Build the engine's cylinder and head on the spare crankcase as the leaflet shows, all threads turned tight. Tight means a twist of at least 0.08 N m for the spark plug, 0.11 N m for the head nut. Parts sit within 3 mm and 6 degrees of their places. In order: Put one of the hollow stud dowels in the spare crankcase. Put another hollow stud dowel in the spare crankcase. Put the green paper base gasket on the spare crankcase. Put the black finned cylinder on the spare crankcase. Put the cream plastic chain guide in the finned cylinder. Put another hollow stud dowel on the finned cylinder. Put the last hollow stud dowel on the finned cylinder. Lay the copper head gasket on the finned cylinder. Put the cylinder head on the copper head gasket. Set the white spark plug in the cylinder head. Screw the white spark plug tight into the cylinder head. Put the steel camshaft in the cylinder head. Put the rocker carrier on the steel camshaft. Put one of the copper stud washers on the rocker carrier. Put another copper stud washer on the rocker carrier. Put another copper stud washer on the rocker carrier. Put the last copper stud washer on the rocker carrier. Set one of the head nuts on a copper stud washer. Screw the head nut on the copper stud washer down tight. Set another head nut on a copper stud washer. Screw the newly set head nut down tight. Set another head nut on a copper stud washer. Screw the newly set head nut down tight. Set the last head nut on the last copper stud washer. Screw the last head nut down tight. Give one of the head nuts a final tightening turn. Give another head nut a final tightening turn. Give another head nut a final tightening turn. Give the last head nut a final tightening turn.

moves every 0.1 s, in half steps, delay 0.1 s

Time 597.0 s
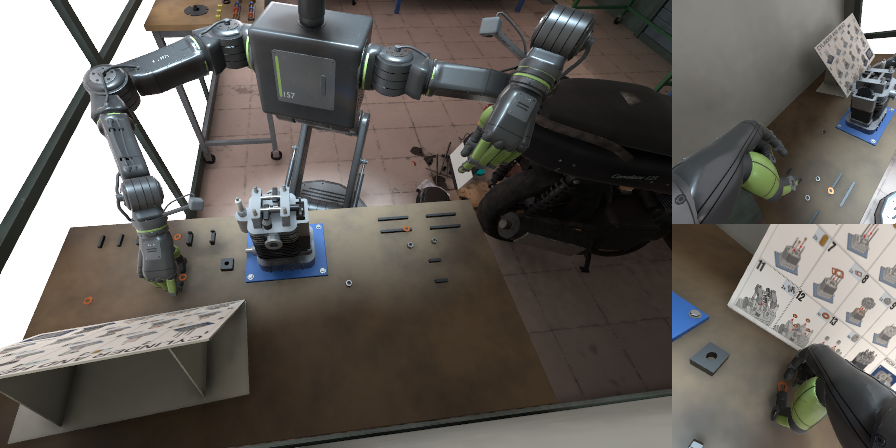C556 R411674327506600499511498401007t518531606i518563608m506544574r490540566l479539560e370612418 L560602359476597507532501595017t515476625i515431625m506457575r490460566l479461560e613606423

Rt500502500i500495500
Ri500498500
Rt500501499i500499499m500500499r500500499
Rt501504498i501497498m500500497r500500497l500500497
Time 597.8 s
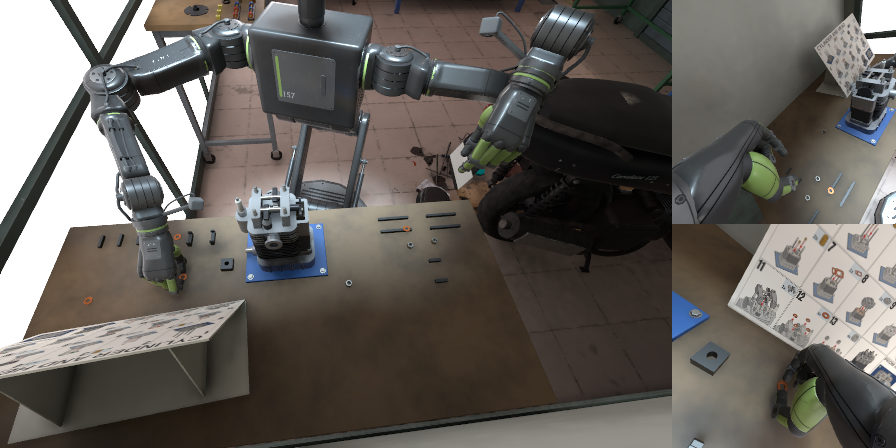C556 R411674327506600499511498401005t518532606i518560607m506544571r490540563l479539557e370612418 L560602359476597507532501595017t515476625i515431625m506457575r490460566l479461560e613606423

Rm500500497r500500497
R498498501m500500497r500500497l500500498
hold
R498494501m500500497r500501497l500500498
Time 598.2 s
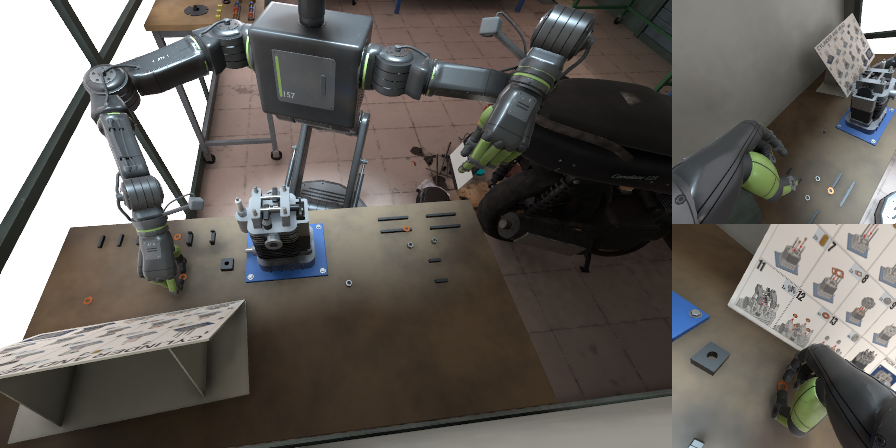C556 R411674327505600499511498401005t518532606i518560608m506544567r491540560l479540554e370612418 L560602359476597507532501595017t515476625i515431625m506457575r490460566l479461560e613606423

R497488502
R498482501
R498482501m500501498r499501499l500501499
R500484503
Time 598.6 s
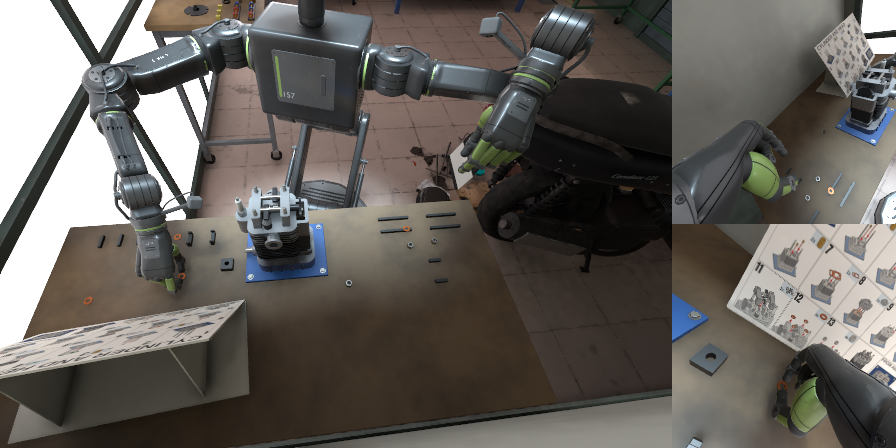C556 R411672327505600499511498401005t518532606i518560608m506544565r491541557l479540552e370612418 L560602359476597508532501595017t515476625i515431625m506457575r490460566l479461560e613606423

R500488503
R498490501r500501499l500501499
R498494501
hold
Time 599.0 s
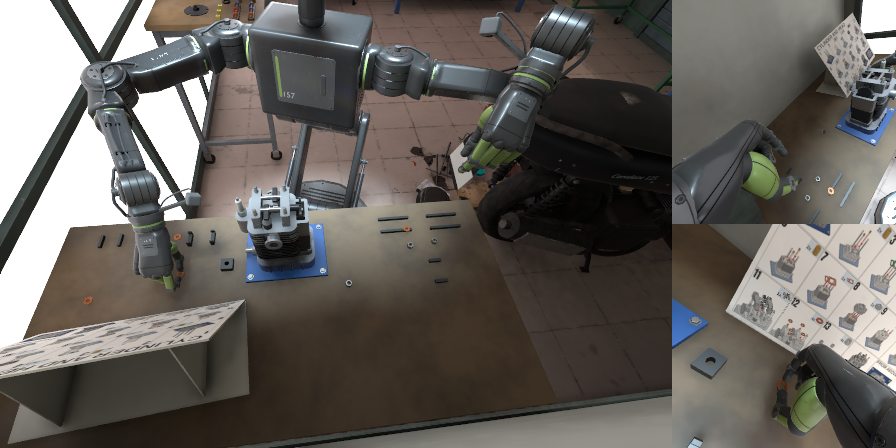C556 R411669327505600499511498401005t518532606i518560608m506545563r490542556l478541551e369611419 L560602359476597507532501595017t515476625i515431625m506457575r490460566l479461560e613606423

hold
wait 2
R505482504
R516462505500498500500
R532442509500494500500
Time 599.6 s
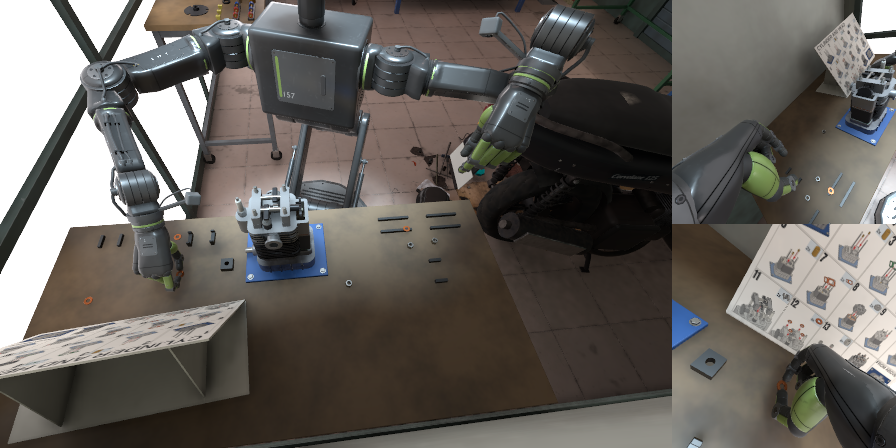C556 R411668327505600499511499401005t518532606i518560608m506545563r490542556l478542551e369610418 L560602359476597508532501595017t515476625i515431625m506457575r490460566l479461560e613606423

R544430512500492500500
R555420514500492500500e513458490
R558418514500492500500e518456487
R561418515500492500500e522460483
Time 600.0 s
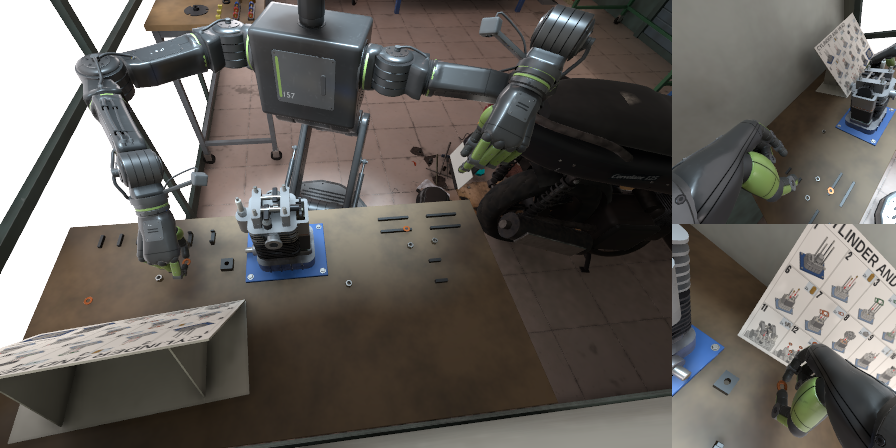C556 R420654329505600499516498401005t518532606i518560608m506545563r490542556l478542551e371603417 L560602359476597508532501595017t515476625i515431625m506457575r490460566l479461560e613606423

R559420516500490500500e524460485
R558420514500490500500
R558418514500490500500
R558420514502492499500
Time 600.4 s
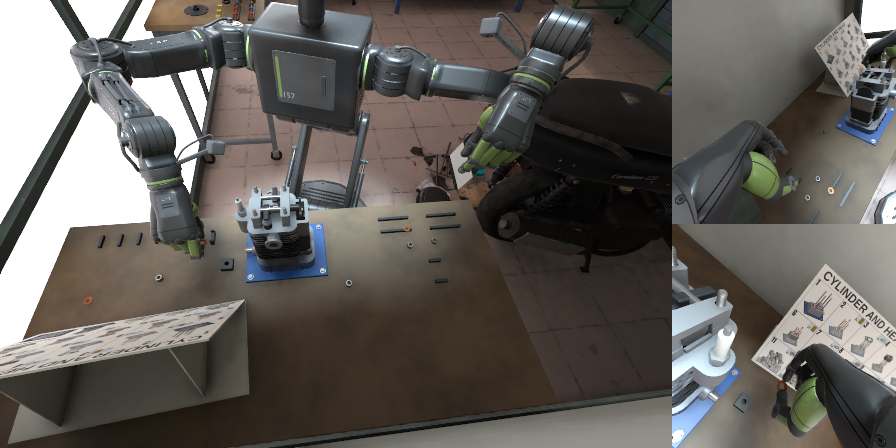C556 R434637332505600499523498403005t518532606i518560608m506545563r490542556l478542551e376595414 L560602359476597508532501595017t515476625i515431625m506457575r490460566l479461560e612606422

R561418515500492497500
R561420515499490498500e538456487
R561420515500490500500
R559428516500492500500
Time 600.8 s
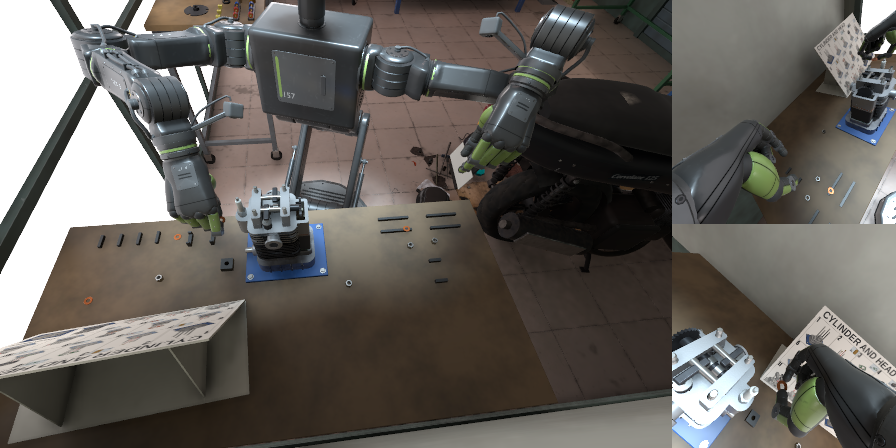C556 R447620334506600500530498405005t518532606i518560608m506545563r490542556l478542551e383586410 L560602359476597507532501595017t515476625i515431625m506457575r490460566l479461560e612606422

R558442514500492500500
R541482512500494500500
R524518509499496498500
R508532504499498498500
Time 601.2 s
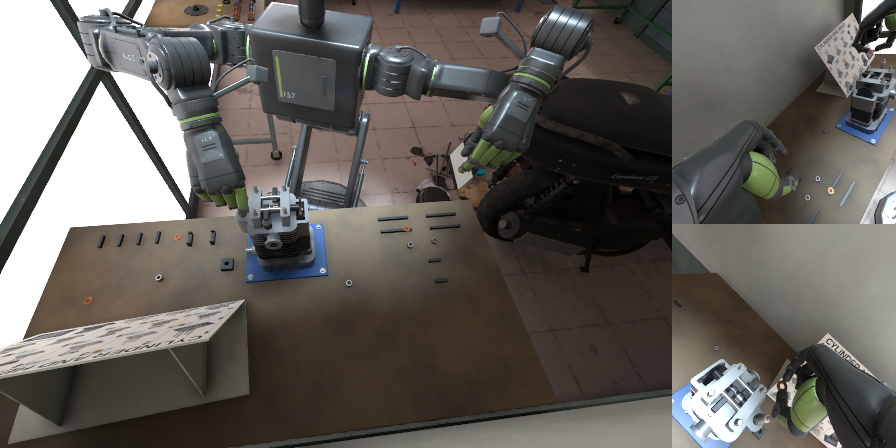C556 R460609337505600501535499406005t518532606i518560608m506545563r490542556l478542551e391580407 L560602359476597507532501595017t515476625i515431625m506457575r490460566l479461560e612606422

R500524503
R497512502
hold
hold
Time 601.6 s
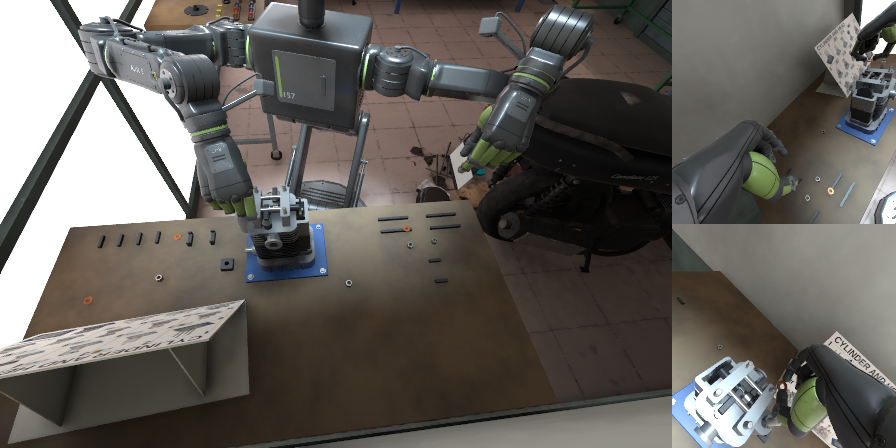C556 R461614337506600500536498407005t518532606i518560608m506545563r490542556l478542551e391583407 L560602359476597507532501595017t515476625i515431625m506457575r490460566l479461560e612606422

hold
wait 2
R500498503t499503498i501494497r500501500
R501502504
R502506506
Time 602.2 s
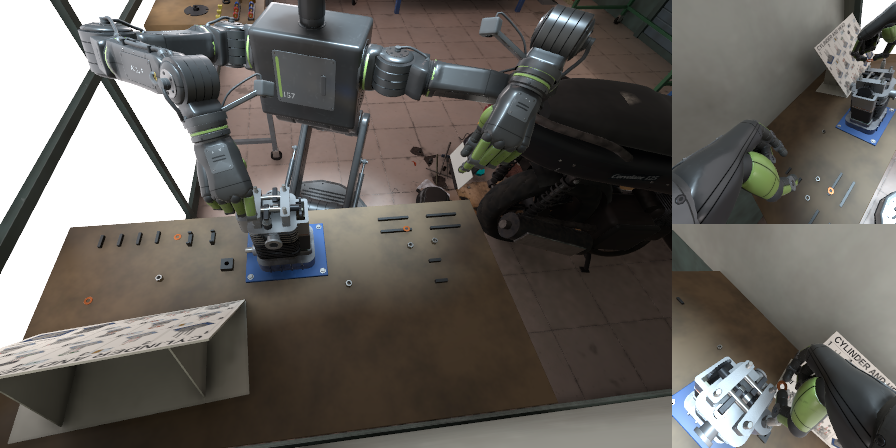C556 R461615337506600500536498407005t518532606i518560608m506545563r490543556l478542551e391583407 L560602359476597507532501595017t515476625i515431625m506457575r490460566l479461560e612606422

R502506506
R501506504
R501508504
R500510503
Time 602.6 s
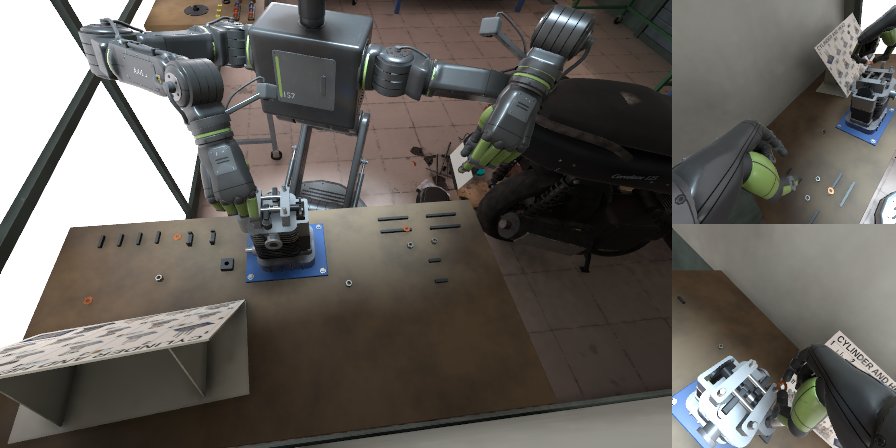C556 R462616338506600500536498407005t518532606i518560608m506545563r490543556l478542551e390583407 L560602359476597507532501595017t515476625i515431625m506457575r490460566l479461560e612606422

R500510503
R497508502
R497508502
R498508501e500498500
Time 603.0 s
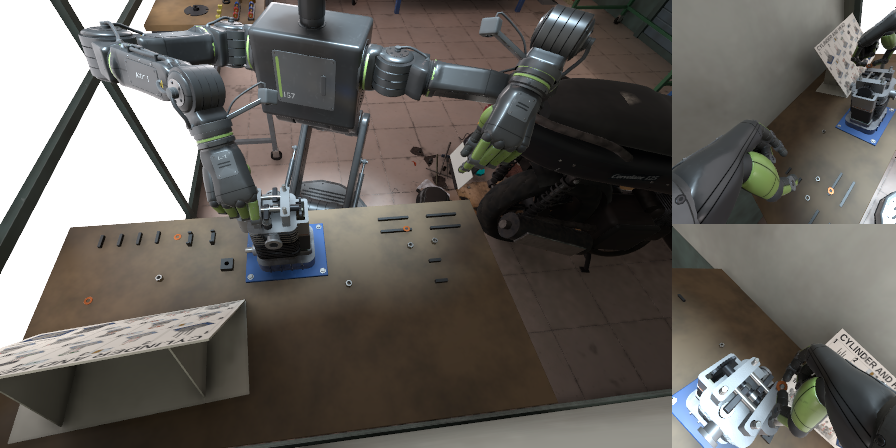C556 R462618338506600500536498407005t517532606i518560608m506545563r490543556l478542551e390584406 L560602359476597507532501595017t515476625i515431625m506457575r490460566l479461560e612606422

R500508503
R500508503
R500508503
R500506503
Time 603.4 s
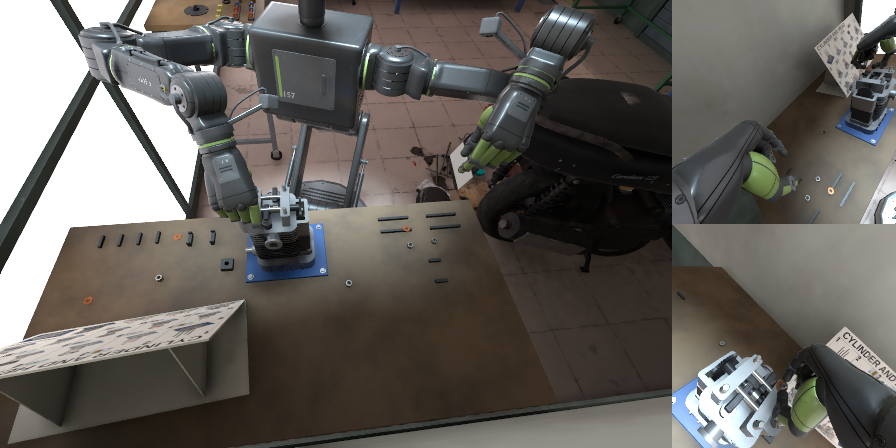C556 R462621338506600500536498407005t517532606i518560608m506545563r490543556l478542551e390585406 L560602359476597507532501595017t515476625i515431625m506457575r490460566l479461560e613606423

hold
R500498503t500502499i501496498l500500501
Ri501495498m500500501r500499501
Rl501499501
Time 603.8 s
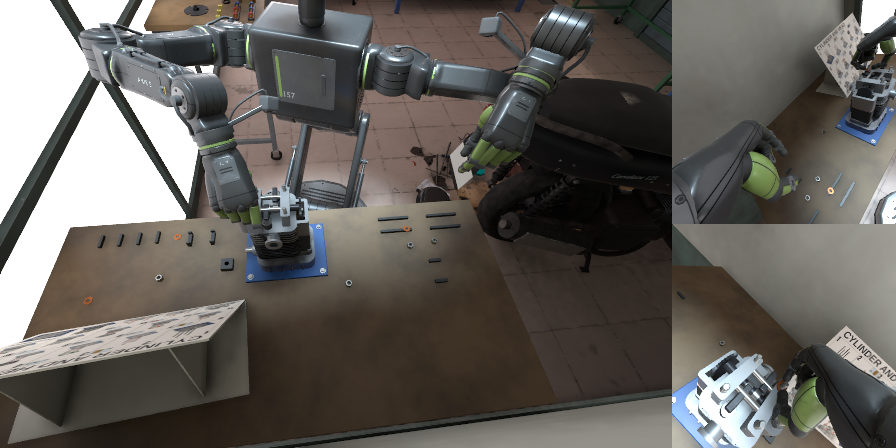C556 R462622338506600500536498407005t517532606i518560608m506545563r490543556l478542551e389585406 L560602359476597507532501595017t515476625i515431625m506457575r490460566l479461560e612606423

hold
Rm500500501
hold
Ri500496498
Rt500501499i500498499
Rt500499500i500501500m500500499
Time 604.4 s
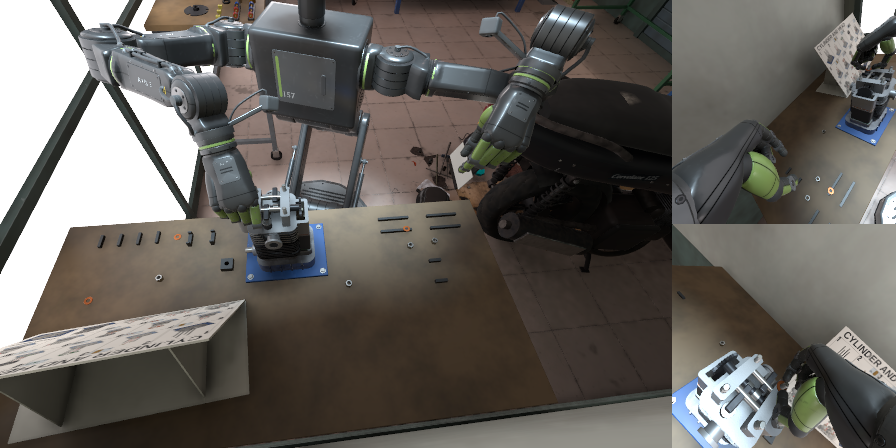C556 R462622338506600500536498407005t517532607i518560608m506545565r490542557l479541552e389585406 L560602359476597507532501595017t515476625i515431625m506457575r490460566l479461560e613606423

Rt500497500i500503500
Rt500495501i500505500
R497498502t500492501i499507500m500499504r500499502l500499502
Rt500493501m500499507r500499504l500499503
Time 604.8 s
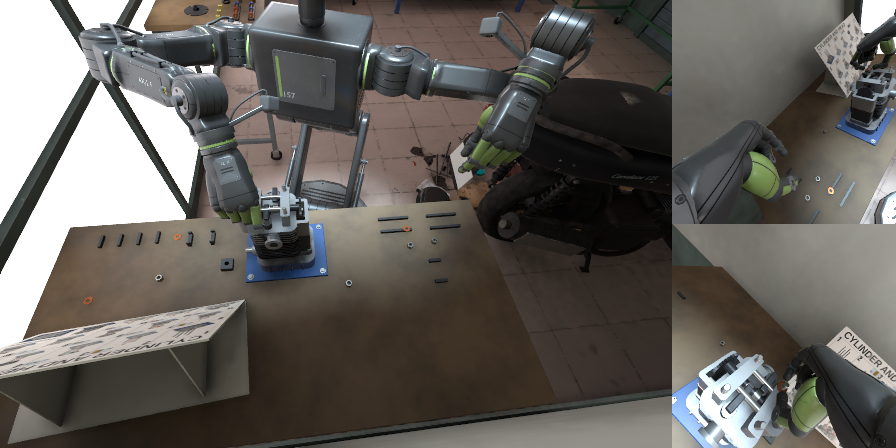C556 R462622338506600500536498407010t517529606i518564608m506545564r490542557l479541552e390585406 L560602359476597507532501595017t515476625i515431625m506457575r490460566l479461560e613606423

Rt500494500m500499507
Rm500500506r500497504l501498503
Rr500499505l500499504
hold
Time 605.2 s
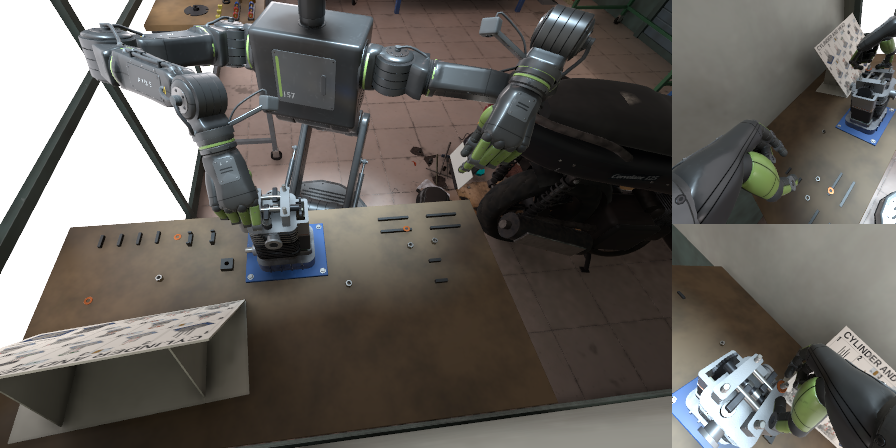C556 R462622338506600500536498407018t517523606i517568608m506543572r490540562l479539556e389585406 L560602359476597507532501595017t515476625i515431625m506457575r490460566l479461560e613606423

Rm500500501r500501503l500501503
Rt500501500m500500501
R500490503
R500480503
R498460501t500502500
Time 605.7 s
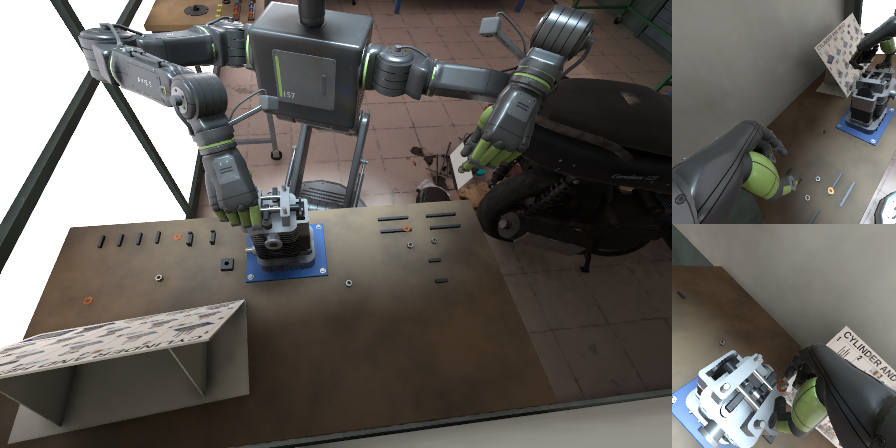C556 R462621338506600500536498407017t517523606i517568608m506544574r491540566l479539559e389585406 L560602359476597507532501595017t515476625i515431625m506457575r490460566l479461560e612606423

R497442502
R497442502
R500456503t500501500
R500474503
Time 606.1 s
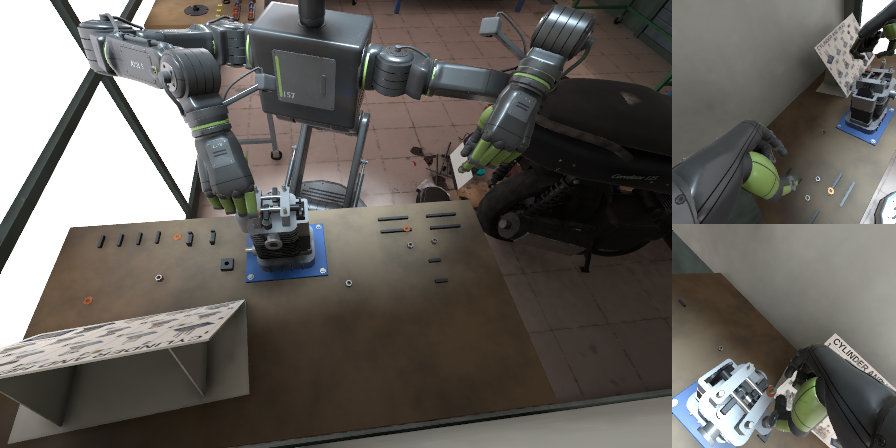C556 R462611338506600500536498407016t517525606i517568608m506544574r491540566l479539559e391581407 L560602359476597507532501595017t515476625i515431625m506457575r490460566l479461560e612606423

R498488501
hold
hold
hold
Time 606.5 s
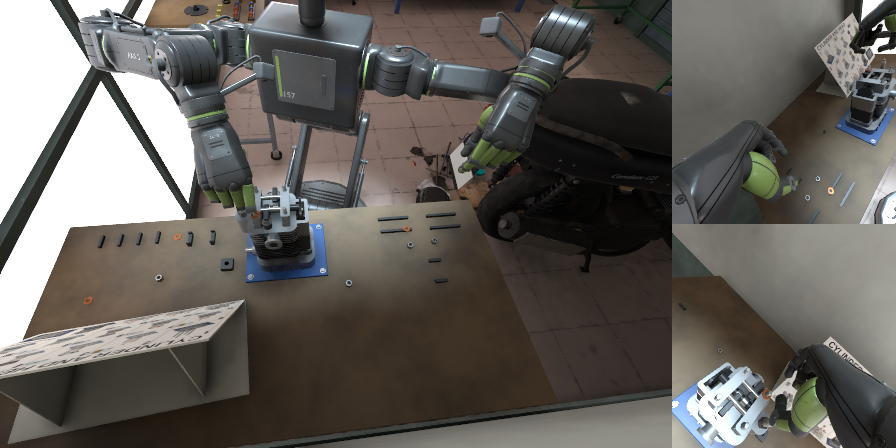C556 R462608338506600500536498407015t517526606i517568608m506544574r491540566l479539559e392580407 L560602359476597507532501595017t515476625i515431625m506457575r490460566l479461560e612606423

R489488506
R477482510
R454506515
R433538520e442522529
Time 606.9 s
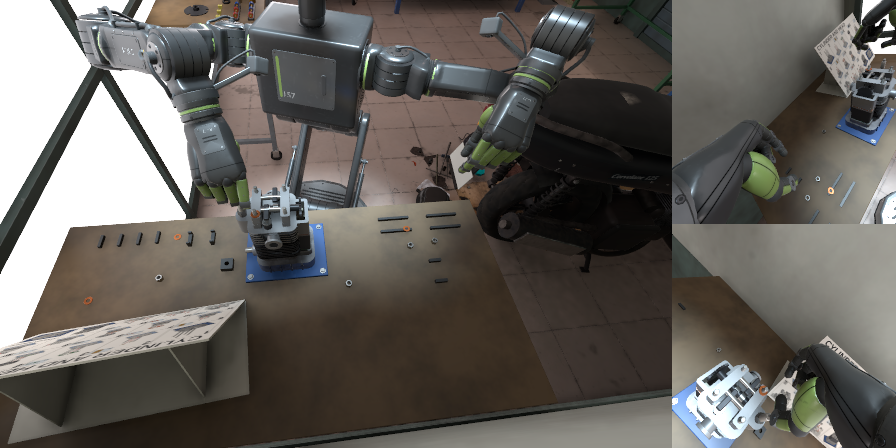C556 R459606339506600500536498407015t517526606i517568608m506544574r491540566l479539559e391579408 L560602359476597508532501595017t515476625i515431625m506457575r490460566l479461560e612606423

R421560524e430534537
R419566525500498500500e431540541
R419572525
R422568526
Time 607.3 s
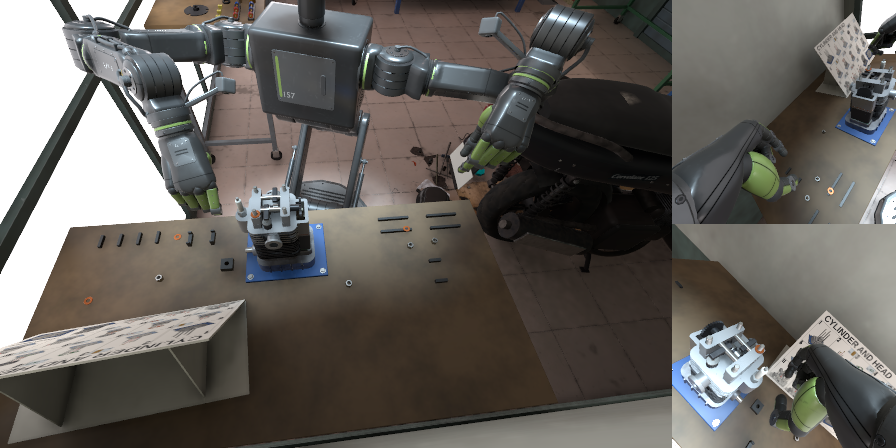C556 R442620344506600500537498407015t517526606i517568608m506544574r491540566l479539559e377586416 L560602359476597508532501595017t515476625i515431625m506457575r490460566l479461560e612606423

R422568526
R421570524
R421570524e455540554
R421570524498500501500e459534558
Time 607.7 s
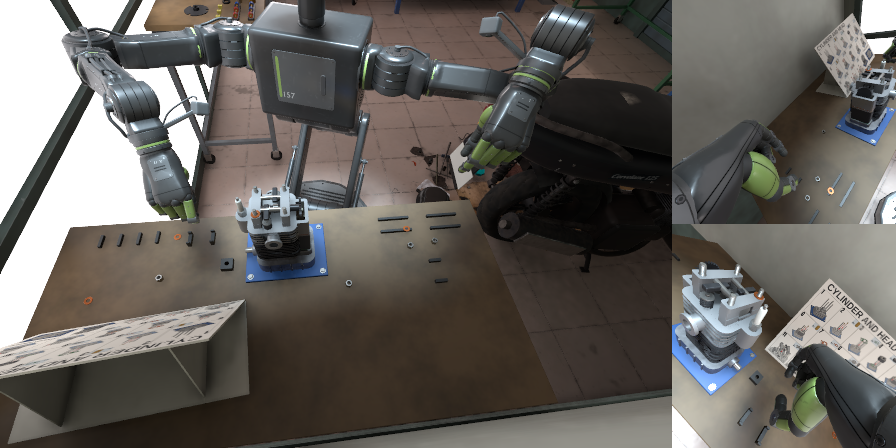C556 R427633348506600500537498407015t517526606i517568608m506544574r491540566l479539559e365597427 L560602359476597507532501595017t515476625i515431625m506457575r490460566l479461560e612606423

R422568523
R424570525
R427570522
R437566519
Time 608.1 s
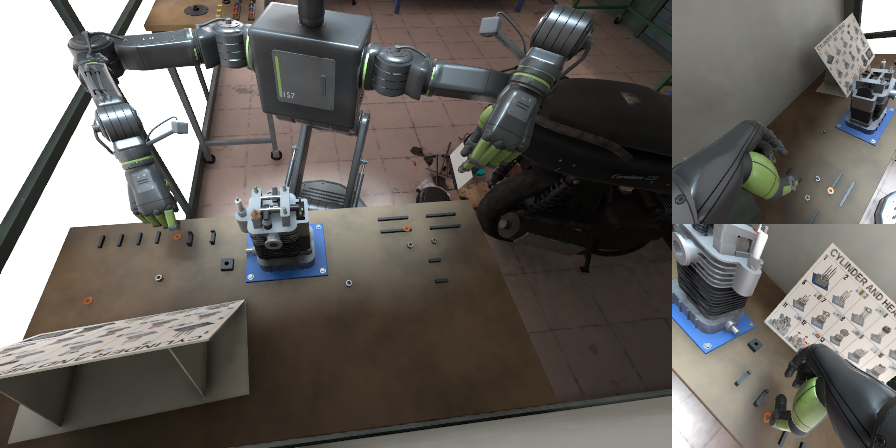C556 R408651354505600499536497407015t517526606i517568608m506544574r491540566l479539559e357605439 L560602359476597507532501595017t515476625i515431625m506457575r490460566l479461560e613606422

R454560515500498500500
R470552510
R486540505
R497526502
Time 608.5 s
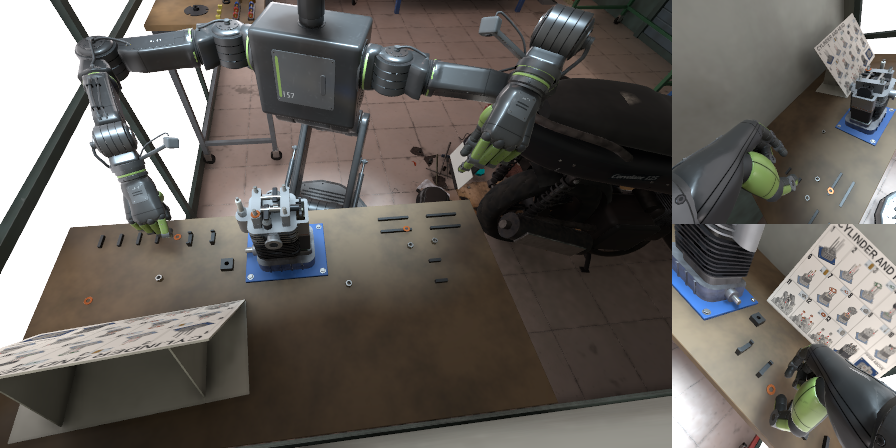C556 R399664357505600499537497407015t517526606i517568608m506544574r491540566l479539559e354610446 L560602359476597507532501595017t515476625i515431625m506457575r490460566l479461560e613606422

R498512501
hold
hold
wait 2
R502500499499500498500
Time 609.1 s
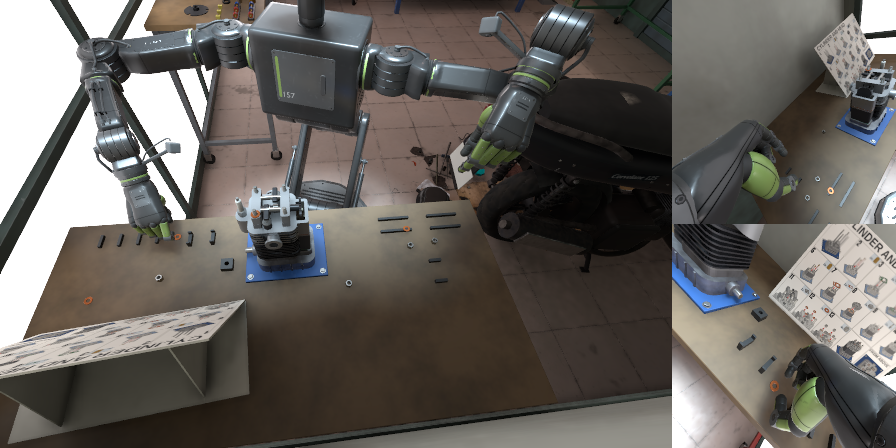C556 R399666357505600499537497407015t517526606i517568608m506544574r491540566l479539559e354612447 L560602359476597507532501595017t515476625i515431625m506457575r490460566l479461560e612606422

R502504496
R502506496
R499506496502502499500
R499506496500502497500e502498493
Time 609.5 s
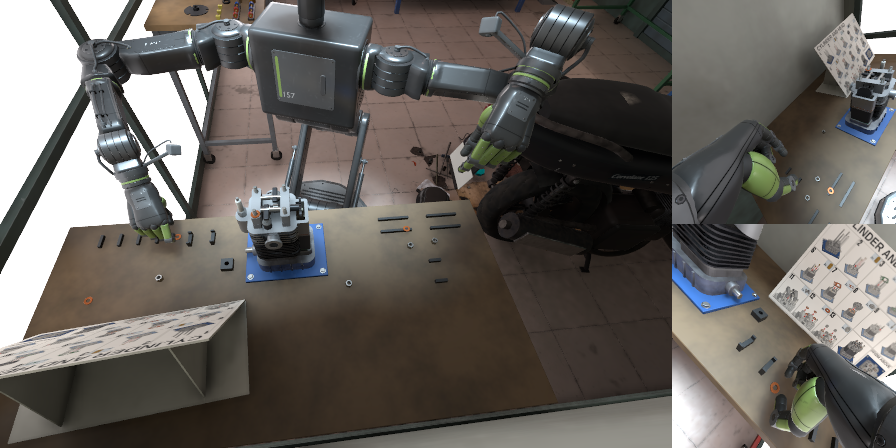C556 R400667356506600499537497407015t517526606i517568608m506544574r491540566l479539559e354612446 L560602359476597507532501595017t515476625i515431625m506457575r490460566l479461560e612606422

R499506496e502496493
R500506497
R500508500
R500510500
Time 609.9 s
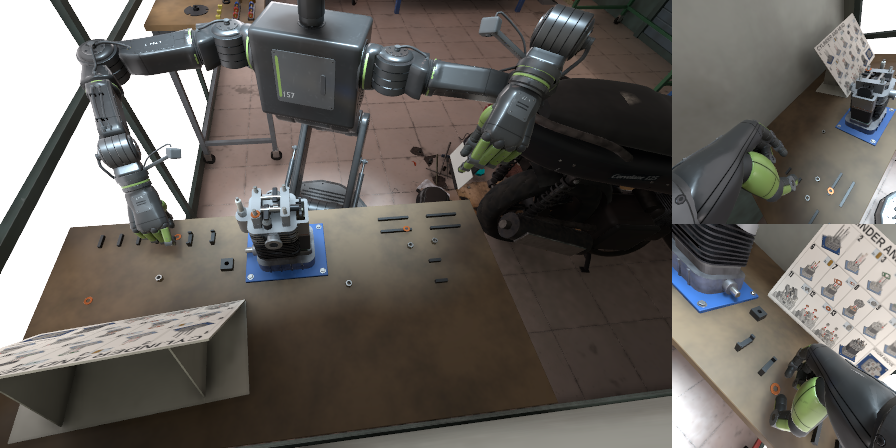C556 R400669355507600499536496407015t517526606i517568608m506544574r491540566l479539559e354612445 L560602359476597507532501595017t515476625i515431625m506457575r490460566l479461560e613606423

R500508500
R500508500
R500508500
R500508500
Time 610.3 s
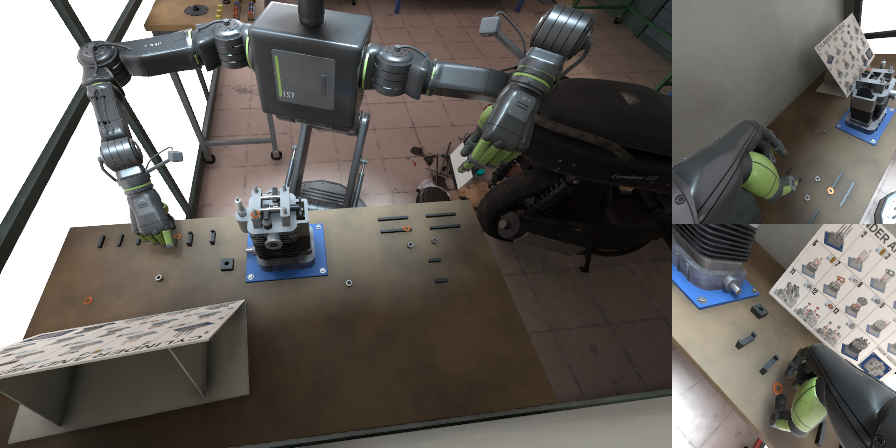C556 R400671354507600499536496407015t517526606i517568608m506544574r491540566l479539559e355613445 L560602359476597507532501595017t515476625i515431625m506457575r490460566l479461560e613606423

R498508501
R500508503
R500508503
R500508500
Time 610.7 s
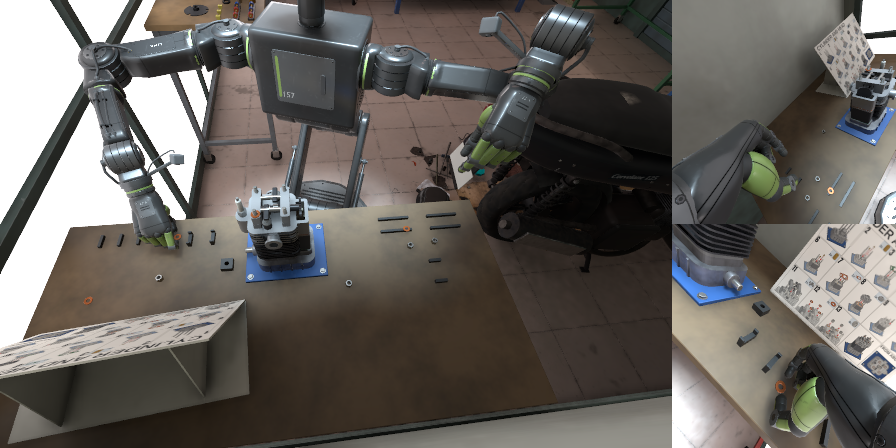C556 R400673355507600499536496407015t517526606i517568608m506544574r491540566l479539559e355614444 L560602359476597507532501595017t515476625i515431625m506457575r490460566l479461560e613606423

R500506500
R498498501
hold
hold
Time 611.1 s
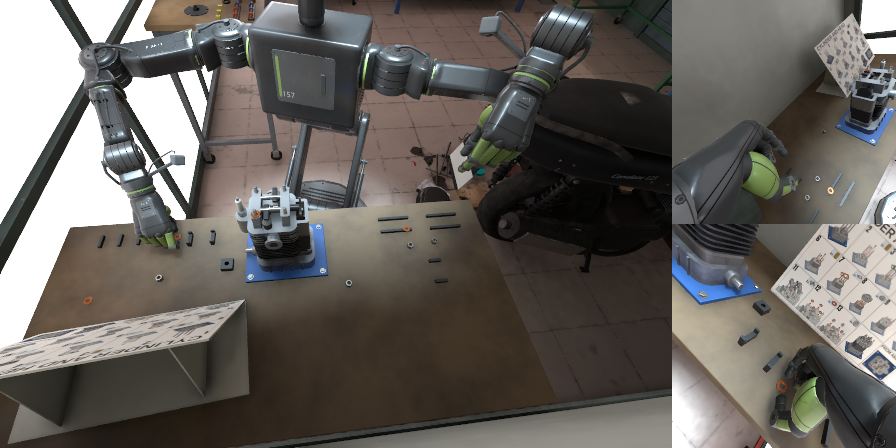C556 R400674355507600499536497407015t517526606i517568608m506544574r491540566l479539559e355614444 L560602359476597507532501595017t515476625i515431625m506457575r490460566l479461560e613606423

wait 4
R500500500
R500502500t500505500i500495500
hold
Ri501495500
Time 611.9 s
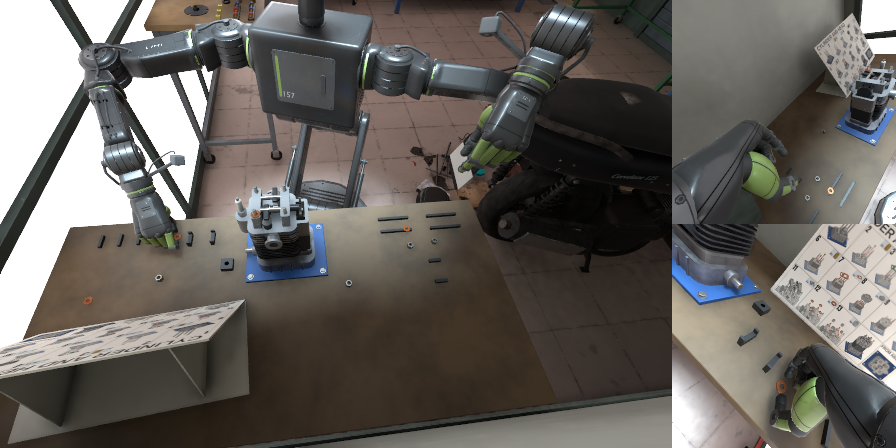C556 R400674354507600499536496407012t517528606i517566608m506544574r491540566l479539559e355614444 L560602359476597507532501595017t515476625i515431625m506457575r490460566l479461560e613606423

Ri501495500
Ri501495500
R498502501t500502500i500495500
Rt500503500i500495500
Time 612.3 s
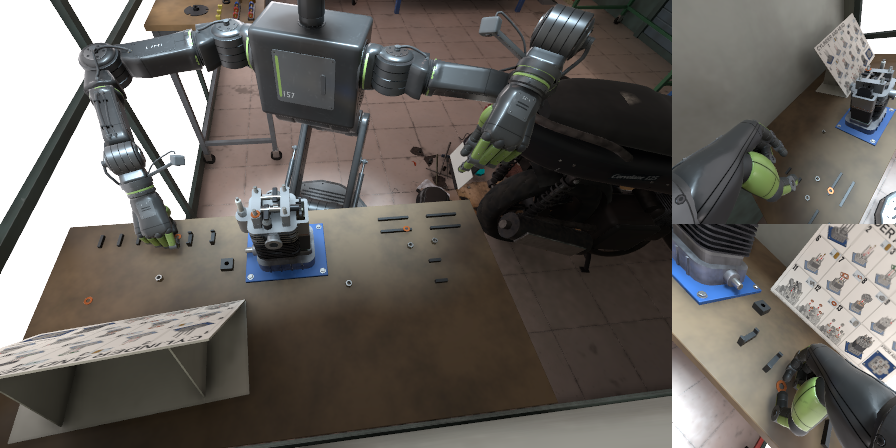C556 R400674354507600499536496407006t517531606i518560608m506544574r491540566l479539559e355614444 L560602359476597507532501595017t515476625i515431625m506457575r490460566l479461560e613606423

R498504501t501502500i500499500
Rt501502499i501498499m500500499
R498504501t501504498i501496497m500500497r500500497l500500497
Ri501495497l501500497
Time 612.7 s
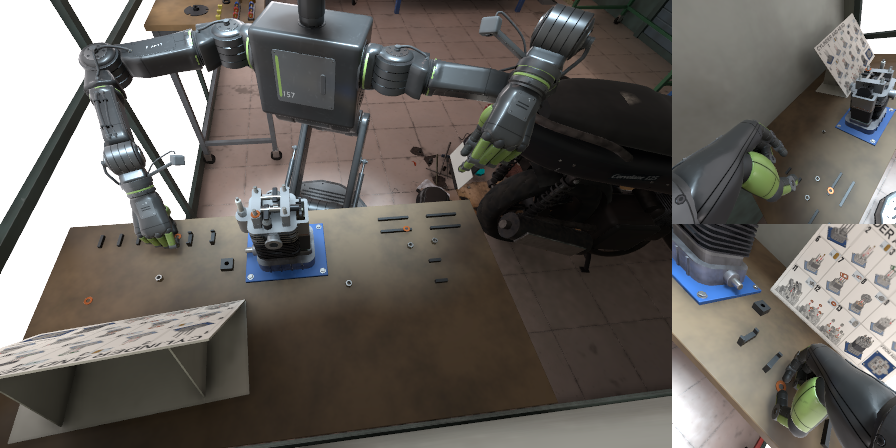C556 R400674354507600498536496407005t518532606i519559608m506544574r491540566l479539559e355614444 L560602359476597507532501595017t515476625i515431625m506457575r490460566l479461560e613606423

Rm500500497
Rm500500497r500500497l501501498
hold
Rm500500497r499500497l500500498
R500498500m500500497r499500497l500500498
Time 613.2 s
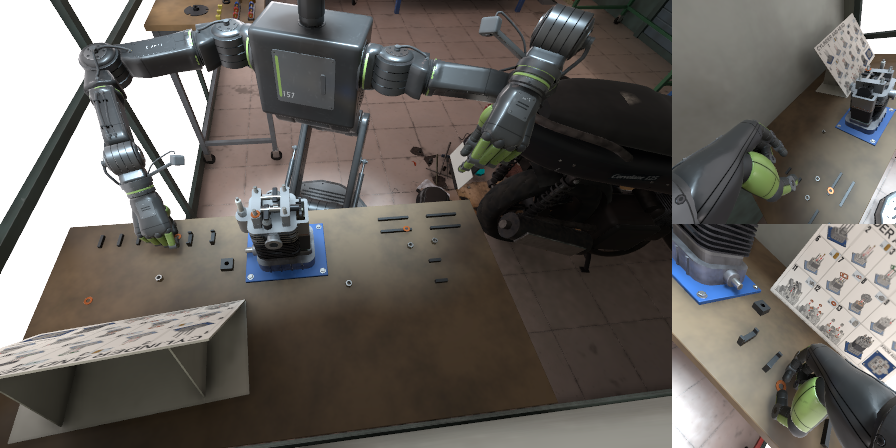C556 R400674354507600499536496407004t518532606i518560608m506544569r491540561l479540555e355614444 L560602359476597507532501595017t515476625i515431625m506457575r490460566l479461560e613606423

hold
R501494502t500502498i501495498m500500497r500501497l500501498
R500486503t499500499i500497499m500501498r500501499
R498480501m500501500r500502500
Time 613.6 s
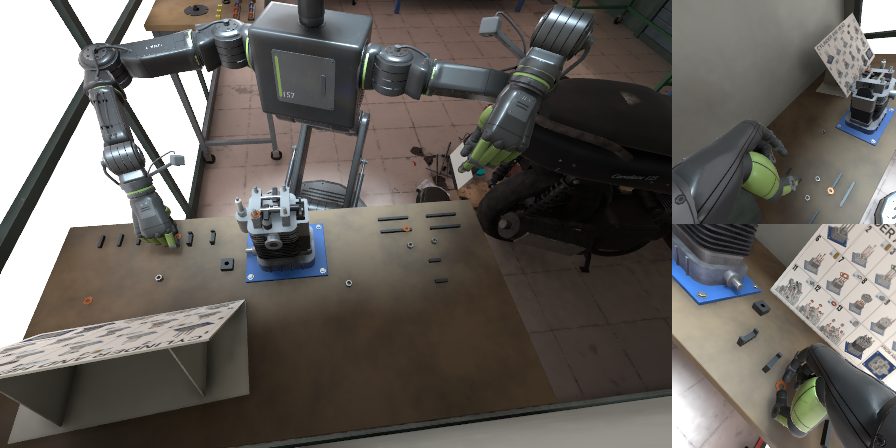C556 R400674354507600499536496407004t518532607i518559608m507544566r490540558l479541553e355614444 L560602359476597507532501595017t515476625i515431625m506457575r490460566l479461560e613606423

R498482501m500500502r500501501l500500501
R498486501r500501502l500499502
R500490500
R500492500
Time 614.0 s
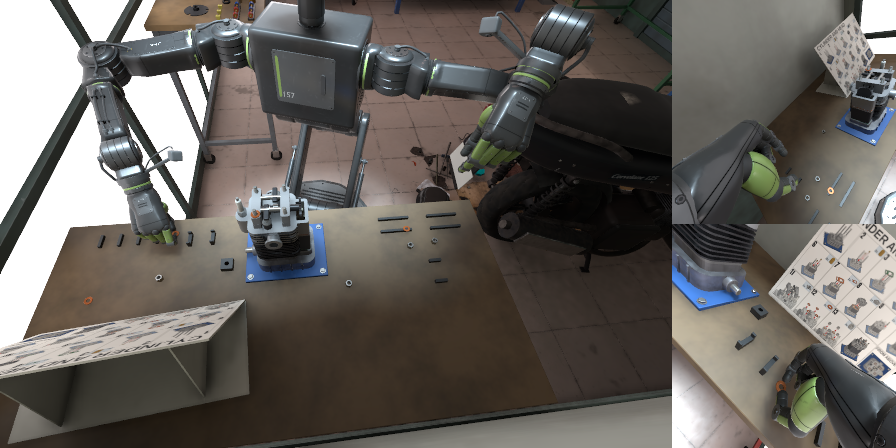C556 R400670354507600499536496407005t517531606i518559608m507544566r490542559l478541553e355613445 L560602359476597507532501595017t515476625i515431625m506457575r490460566l479461560e613606423

hold
hold
hold
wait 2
R500478503
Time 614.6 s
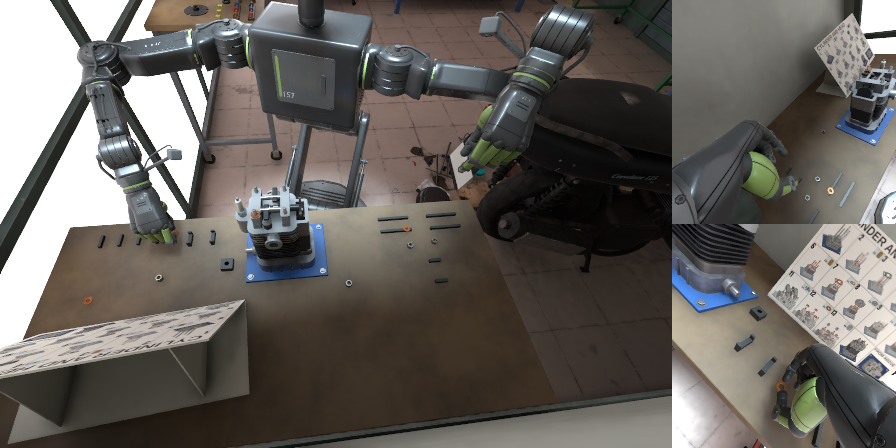C556 R400669354507600499536496407005t517531606i518559608m507544567r490542560l478540554e355613445 L560602359476597507532501595017t515476625i515431625m506457575r490460566l479461560e613606423

R501454502500498500500
R517430500500494500500
R534418499500492500500
R553414498500492500500
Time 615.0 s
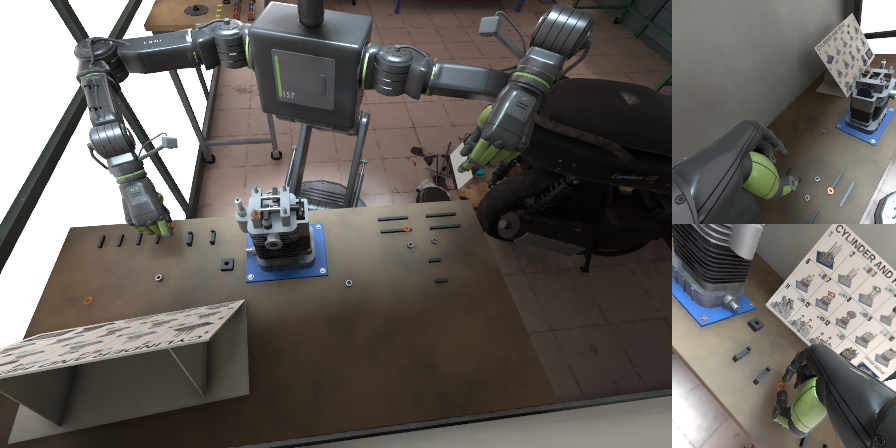C556 R402658354507600499539496408005t517531606i518559608m507544567r490542560l478540554e355610444 L560602359476597507532501595017t515476625i515431625m506457575r490460566l479461560e613606423

R565416497500492500500e516460465
R575418497500490500500
R578422497500490500500
R582422496500490500500
